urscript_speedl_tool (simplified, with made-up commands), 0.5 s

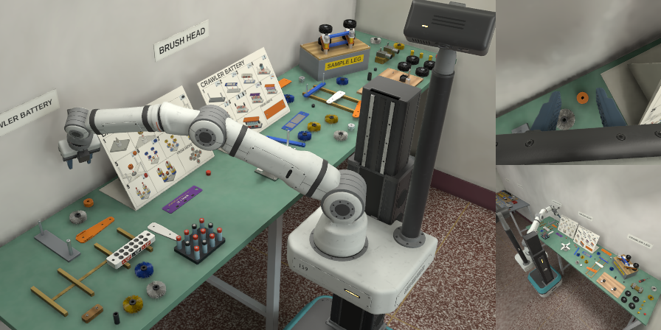R -516 1063 1516, -24 88 42, 86 0 50, 46. Base. Camera 1239, 0 58 82, 100 0 0

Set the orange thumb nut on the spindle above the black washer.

speedl(in_tool([-0.089, 0.000, 0.162, 0.00, 0.00, 0.00]), a=5)
rq_move(148)
set_base([0.000, 0.000, 0.000])
